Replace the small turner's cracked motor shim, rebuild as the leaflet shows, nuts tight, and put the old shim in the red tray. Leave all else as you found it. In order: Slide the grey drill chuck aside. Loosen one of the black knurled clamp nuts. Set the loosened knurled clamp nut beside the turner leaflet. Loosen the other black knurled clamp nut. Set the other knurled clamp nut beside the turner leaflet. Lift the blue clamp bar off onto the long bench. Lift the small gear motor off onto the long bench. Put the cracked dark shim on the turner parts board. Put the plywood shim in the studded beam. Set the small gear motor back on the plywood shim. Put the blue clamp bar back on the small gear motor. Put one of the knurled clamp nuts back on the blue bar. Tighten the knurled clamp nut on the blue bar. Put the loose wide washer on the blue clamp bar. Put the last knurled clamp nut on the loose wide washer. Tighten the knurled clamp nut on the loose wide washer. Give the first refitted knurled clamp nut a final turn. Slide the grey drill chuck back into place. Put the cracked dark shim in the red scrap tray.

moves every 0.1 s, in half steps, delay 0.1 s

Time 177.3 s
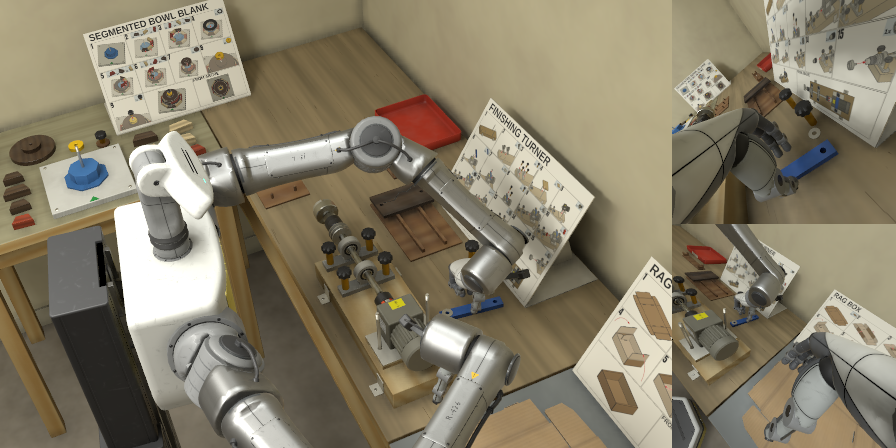C542 R526812491476597506574514565089t510498634i525604636m506604635r488604631e483763393 L543866587499600503526503403038t514476634i526423635m507423635r489457572e495769604

L497516501
hold
Lt500497500i500502500m500502500
Lt501495500i500504500m500504500
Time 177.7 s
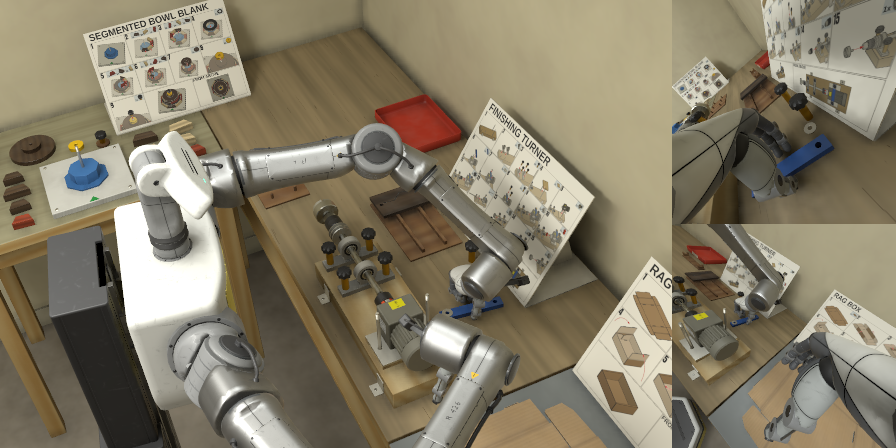C542 R526812491476597506574514565089t510498634i525604636m506604635r488604631e483763393 L543869587500600502526502403037t514476634i526423635m507423635r489457572e495771604

Li500504500
L496502502t501495500i500504500m500504500
Lt501495500i500504500m500504500
Lt501495500i500504500m500504500
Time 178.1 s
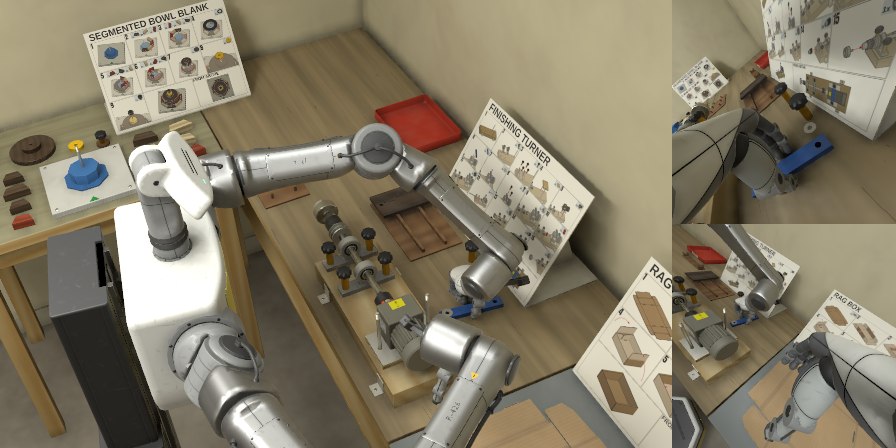C542 R526812491476597506574514565089t510498634i525604636m506604635r488604631e483763393 L543869586500600502526502403028t515473635i526428635m507429635r489457572e495771604

Lt501494499i500504500m500504500
Lt501494499i500504500m500504500
Li500504500m500504500
Lt500499500i500502500m500499500
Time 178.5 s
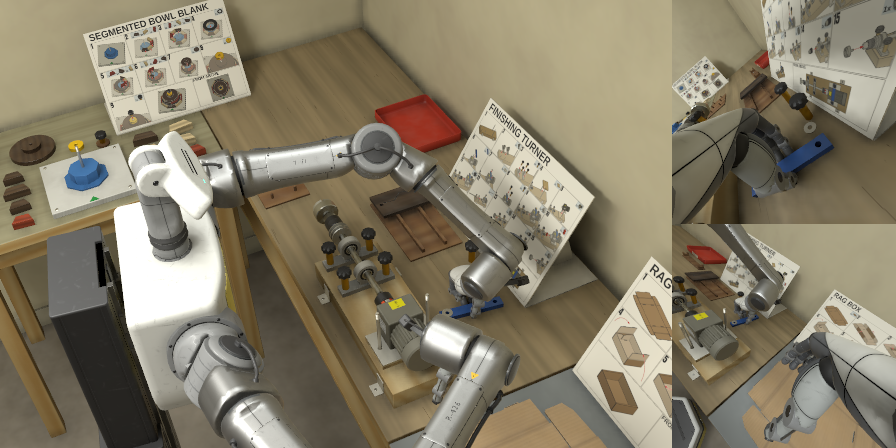C542 R526812491476597506574514565089t510498634i525604636m506604635r488604631e483763393 L543869587500600502526502403022t515471634i526433635m507433635r489457572e495771604

Lt501493498m500502499r500500499
Lt501485496i499505498m500505498r500500497
Lt502478494i498508497m499509497
Lt502480494i498509497r500500497
Lt502480494m499509496r500500497
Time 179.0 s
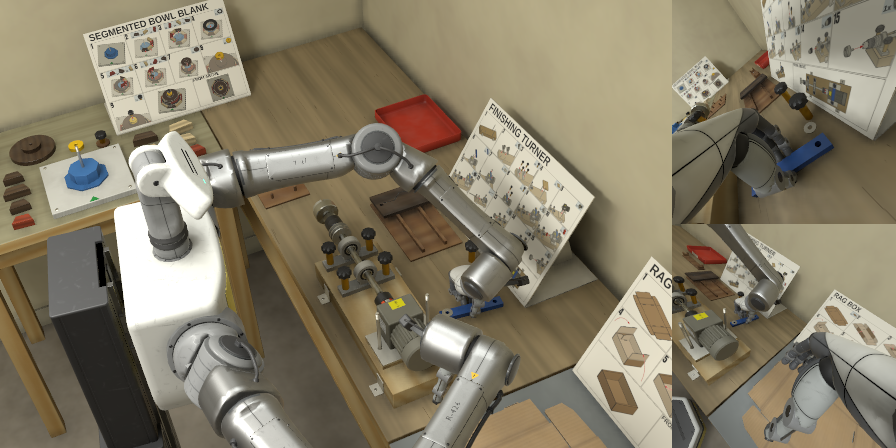C542 R526812491476597506574514565089t510498634i525604636m506604635r488604631e483763393 L543869587500600502526502403019t515469634i525433635m506433635r489457568e495771604

Lt502480494r500500497
Lt501480494i499509497r500500497
Lt501480494r500499497
Lt501480494r500499497
